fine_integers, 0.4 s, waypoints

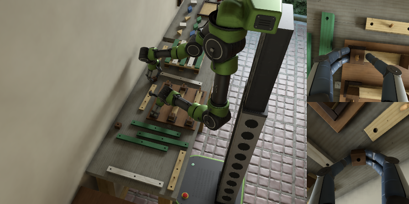R 513 -320 873, 0 0 -100, 62 78 0, 25, tips 0 -20 143, 12 22 146, -12 22 146. L 415 -4 897, 37 3 -93, -2 -100 -4, 37, tips 0 27 144, 12 -27 146, -12 -27 146. Base. Camera 56 1236 2231, 20 -68 -70, -96 -29 0
51344,-31977,87256,-10352,-29641,-13,2529,0,-2005,14324,1152,2233,14603,-1151,2235,14613,41492,-350,89694,-30493,378,-5773,3743,0,2718,14443,1151,-2733,14605,-1151,-2738,14626,0,0,0

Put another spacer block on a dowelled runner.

50753,-31917,90877,-9699,-29880,-54,1077,0,801,12856,1151,-478,13503,-1152,-476,13513,42145,618,93212,-30492,377,-5769,4107,0,2944,14550,1152,-2855,14706,-1152,-2871,14677,3,-2,-3
